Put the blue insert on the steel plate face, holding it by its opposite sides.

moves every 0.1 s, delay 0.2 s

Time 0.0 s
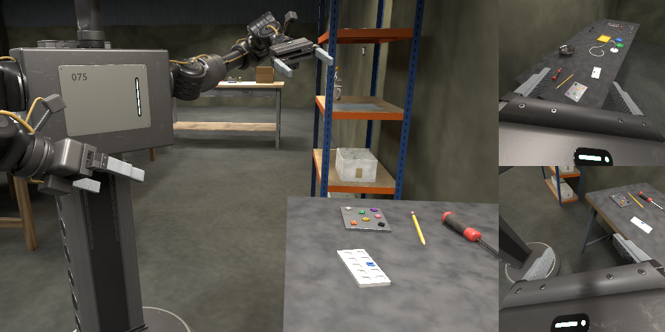C515 R445544399556550566583468454110e345526361 L540499492540537416409523467110e506485611

hold
Le504506499
Le510514496
Le515521494
Le516522493
Le515519491
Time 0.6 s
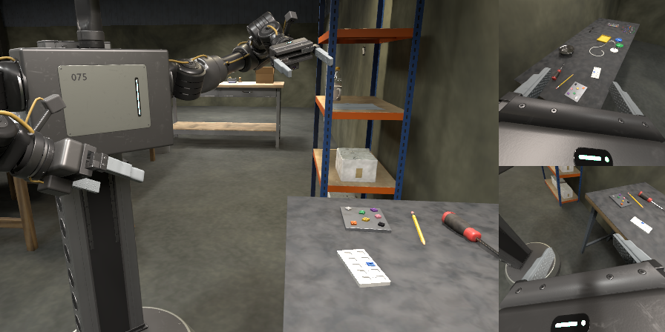C515 R445544399556550566583468454110e345526361 L540498492540537416409523467110e509490610

Le514517491
Le512514491
Le511513492
Le510511491
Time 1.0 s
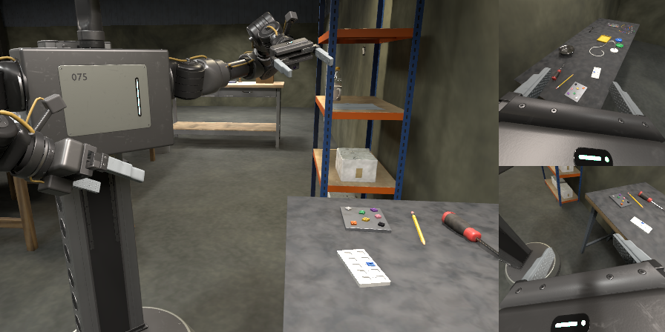C515 R445544399556550566583468454110e345526361 L540499492540537416409523467110e515497606

L500501498500500500460e511511491
L501507492502500501460e515506486
L504514483504500502460
L506522472506501503460
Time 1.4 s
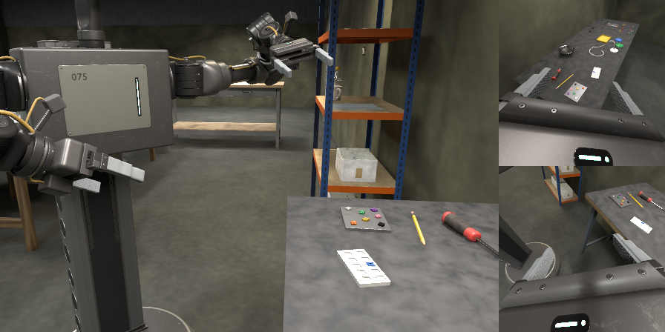C515 R445544400556550566583468454110e345526361 L540499491540537416408523467110e518501604

L507527464507501504460
L508531458509501505460
L509531456509501505460e533507440
Re500500500 L509531455509501505473e526502444
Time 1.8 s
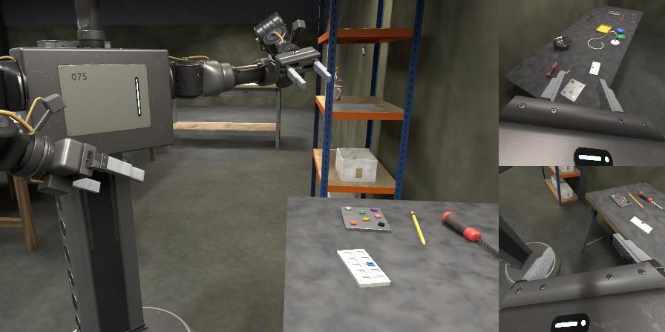C515 R445544399556550566583468454110e345526361 L543510476536548420407520471046e534503584

L508529455509501504500e519494448
L508528455509501504500e515491451
L509528454509501505500e512491452
L509528454509501505500
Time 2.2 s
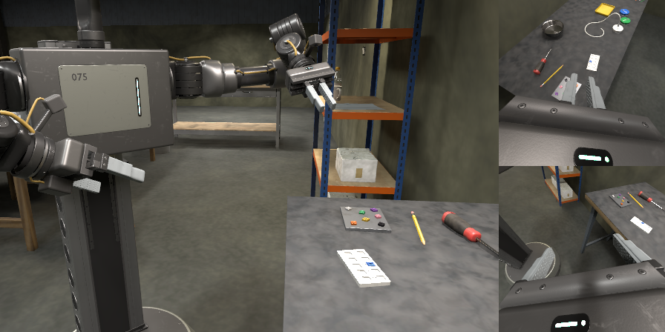C515 R445544400556550566583468454110e345526361 L547523457530561426405517475019e543503561

L509529455509501505500
L509530456510501505500
L509531456510501505500
L508533457509501505500
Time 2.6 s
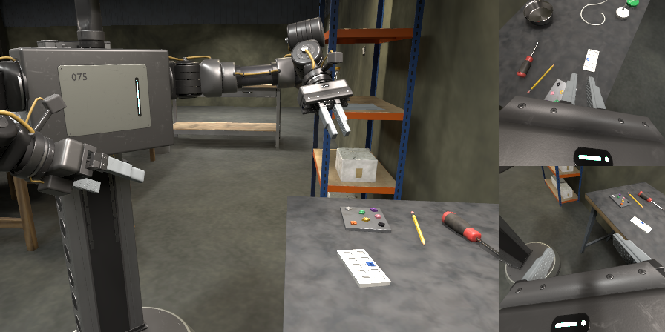C515 R445544399556550566583468454110e345526361 L551536438523572435403513479019e547502539

L507535459509502505500
L507537461509502505500
Re500500500 L507539463510501505500e489503449
L506542465510501505500
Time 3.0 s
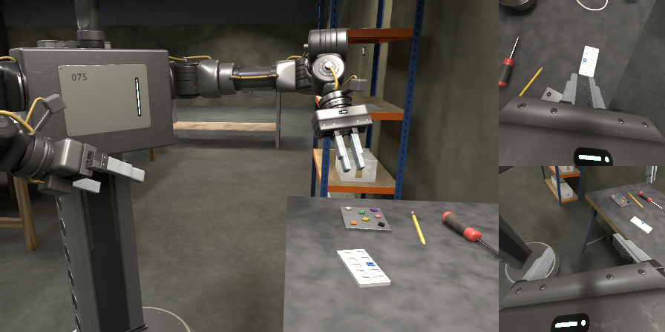C515 R445544399556550566583468454110e345526361 L554548423517581444402509483019e546504523

L505541469509501505500
L504542475508501504500
L504537481507501503500
L503528487505500503500
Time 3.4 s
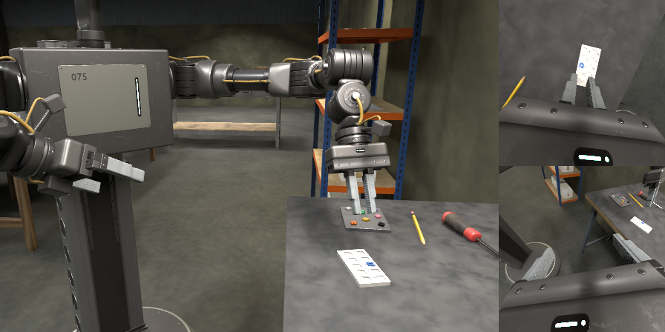C515 R445544399556550566583468454110e345526361 L556568408508590458401502486019e538508496

L502517493503500502500
L501508498
L501502500
hold
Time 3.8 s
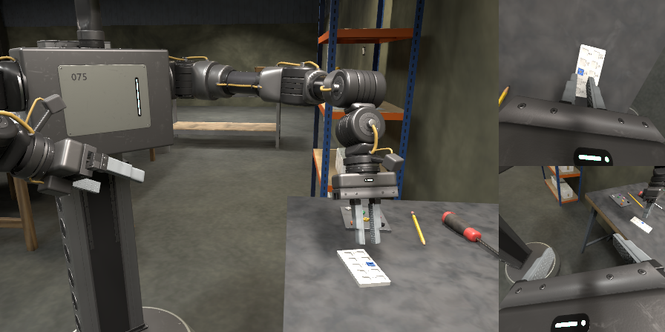C515 R445544399556550566583468454110e345526361 L557577404504593463401500487019e533510486

hold
L502506492
L503512485
L502515486
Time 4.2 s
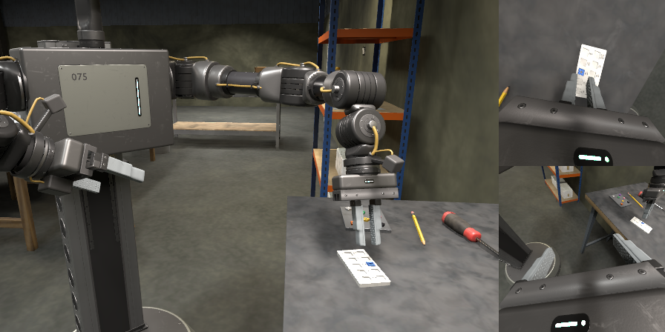C515 R445544400556550566583468454110e345526361 L557577403505593463401500487019e532510485

L502514492
L501510497
L500506500500499500496
L500503501
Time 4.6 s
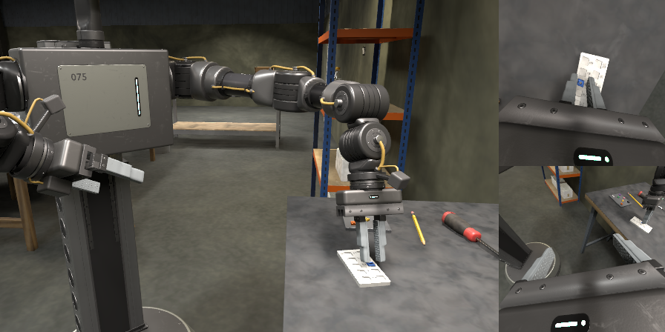C515 R445544399556550566583468454110e345526361 L558583399505593463401500487019e528512479

L500502500
hold
L500501500500500500496
hold
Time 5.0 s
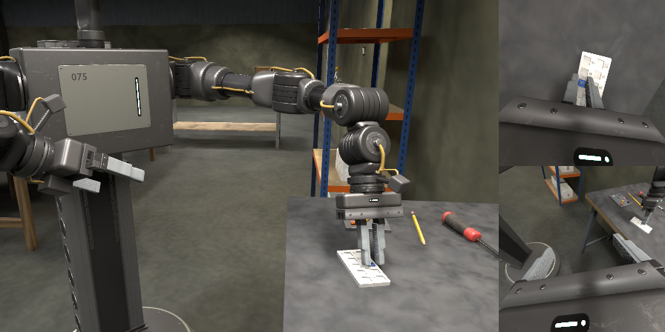C515 R444544399556550566583468454110e345526361 L558584399505593463401500486015e527513479

L500501500500500500497
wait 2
L500498500500500500497
L500494501
L501485506500499500500
L501478515500497500500
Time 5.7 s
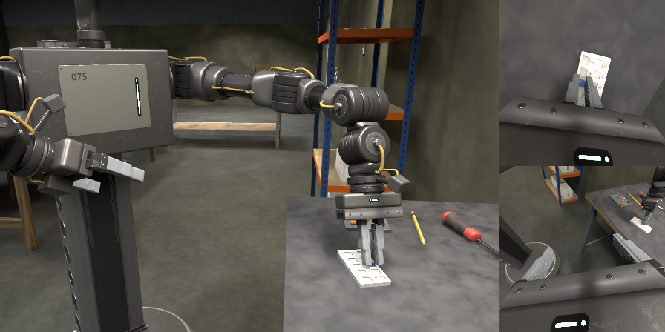C515 R445544399556550566583468454110e345526361 L558584399505593463401500486012e528512479

L503477531500494500500
L505482544500492500500
L507488552500490500500
Re500500500 L507493555500489500500e524497558
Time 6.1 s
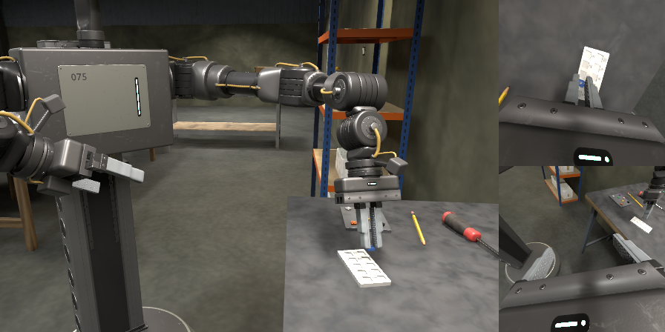C515 R444544399556550566583468454110e345526361 L559576408508593463402500480012e537510494

L506498555500489500500e519491557
L505502556500489501500e515493555
L504506554500489501500e511499550
L505510551501490501500
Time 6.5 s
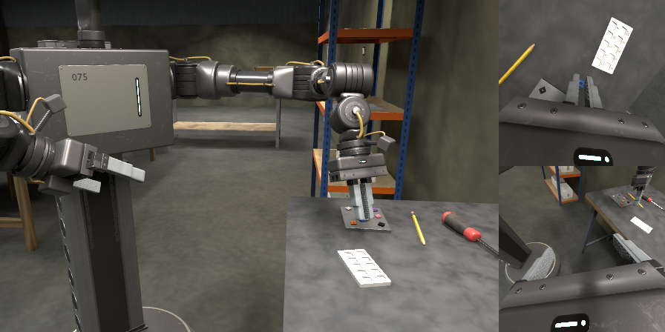C515 R445544399556550566583468454110e345526361 L561573427514592464406501467012e544509512

L504513539501494501500
L502513526500497501500
L501509513
hold
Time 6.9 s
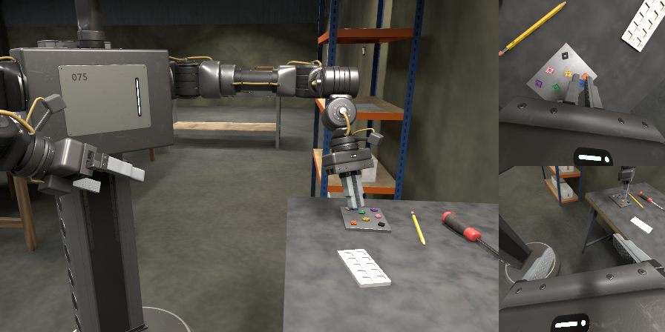C515 R445544400556550566583468454110e345526361 L563577449517593466411500454012e547510533

hold
hold
L500504501
L500509501
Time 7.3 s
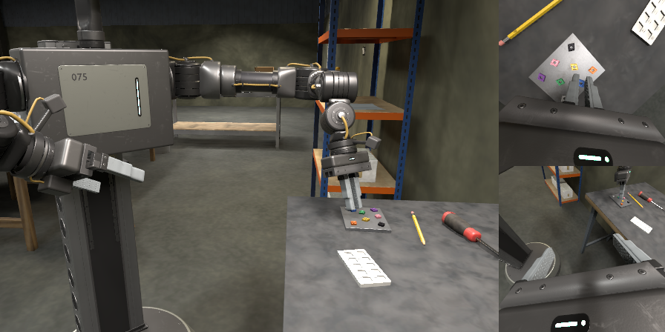C515 R445544399556550566583468454110e345526361 L563579451517592466411500454012e547511534

L500510501
L500508500
L500506500
L500505500
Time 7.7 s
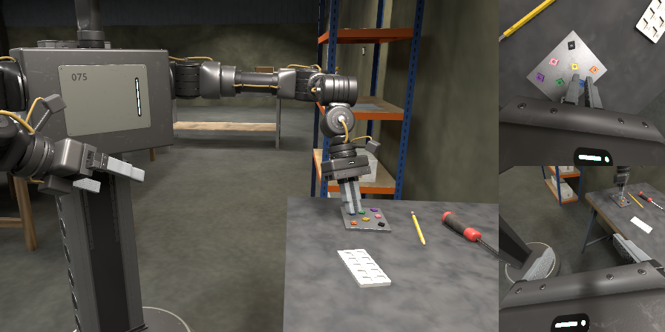C515 R445544399556550566583468454110e345526361 L563582451517593466411500454012e547513535

hold
hold
hold
L500501500500500500507
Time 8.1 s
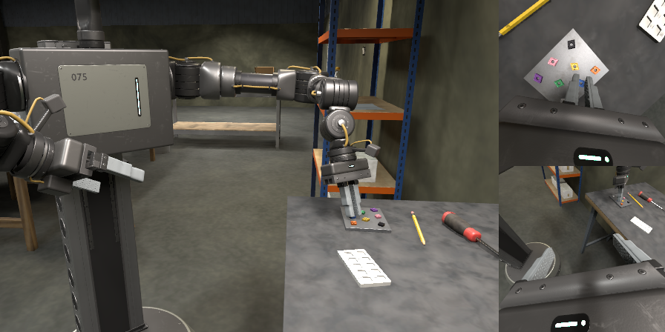C515 R444544399556550566583468454110e345526361 L563583451517592466411500454012e547513535

hold
hold
hold
L500497500
L499492500
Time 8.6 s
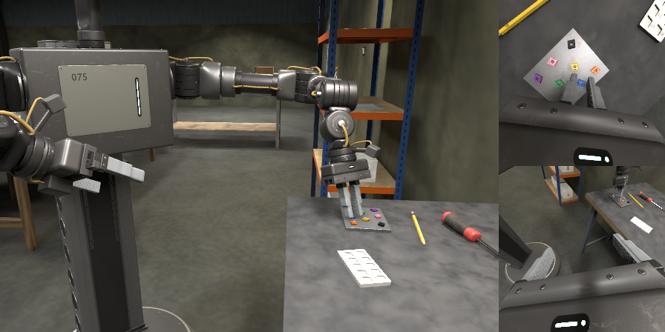C515 R445544399556550566583468454110e345526361 L563584451517592466411500454019e547513535

L498484503
L496475507
Re500500500 L495467511500499500540e500479509
L493462514501500500540e500472513
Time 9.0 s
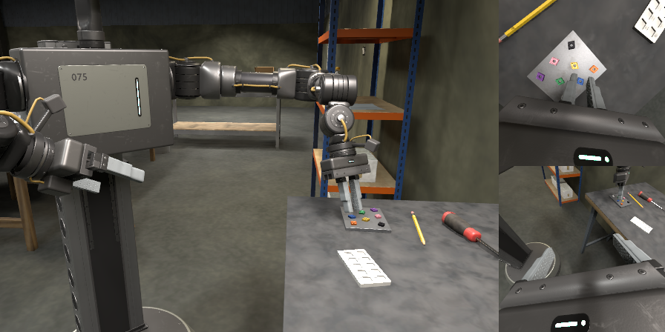C515 R445544399556550566583468454110e345526361 L562577452517592466411500454019e547511536

L492465515501500500540e499472514
L493473513500500500540e498476512
L496485508500500500540e498483508
L499493503500500501540
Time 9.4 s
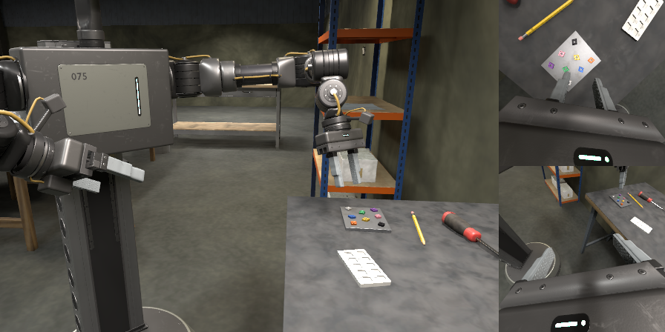C515 R444544399556550566583468454110e345526361 L559563458518592466411500453058e546500541

L500499500501500501538
L500500500
hold
hold
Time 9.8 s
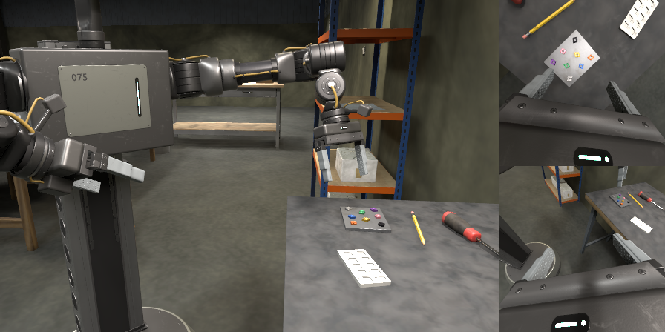C515 R445544399556550566583468454110e345526361 L559562459517593467411500454110e546497542

hold
hold
hold
hold
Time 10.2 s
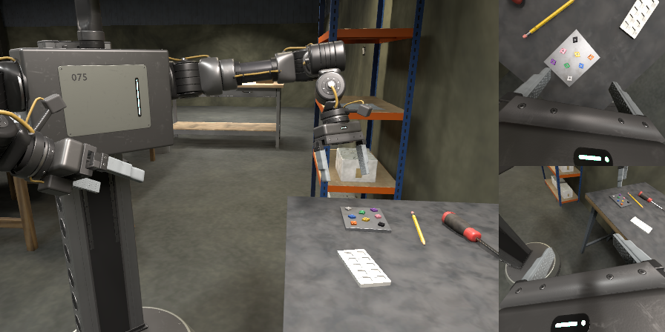C515 R445544399556550566583468454110e345526361 L559562459517593467411500454110e546497542

hold
hold
hold
hold
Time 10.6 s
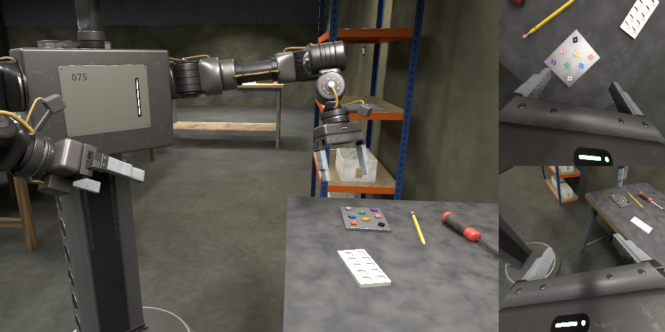C515 R445544399556550566583468454110e345526361 L559562459517593467411500454110e546497542

done
